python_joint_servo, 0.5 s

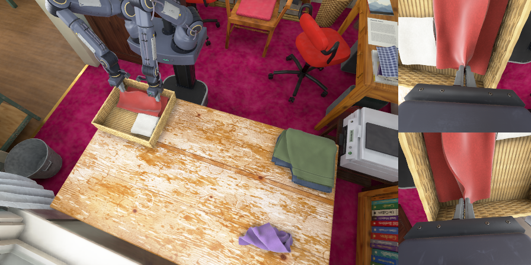R joints 21 53 34 116 -85 47 -16, 432 -143 851, 14 0 -99, 99 3 14, 3. L joints -40 57 -32 114 21 14 -90, 426 97 846, 14 0 -99, -99 -2 -14, 4. Torso joints 566. Base. Camera 973 593 1837, -38 -17 -91, -33 94 -4
right.servo_j([0.365, 0.930, 0.596, 2.016, -1.484, 0.816, -0.284])
right.gripper.move(0.003)
left.servo_j([-0.696, 0.988, -0.566, 1.996, 0.371, 0.243, -1.572])
left.gripper.move(0.004)
torso.move(0.566)
base.move(0.000, 0.000, 0.000)

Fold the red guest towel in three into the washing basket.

right.servo_j([0.366, 0.968, 0.574, 2.029, -1.453, 0.826, -0.300])
right.gripper.move(0.000)
left.servo_j([-0.659, 1.013, -0.526, 2.017, 0.373, 0.262, -1.568])
left.gripper.move(0.000)
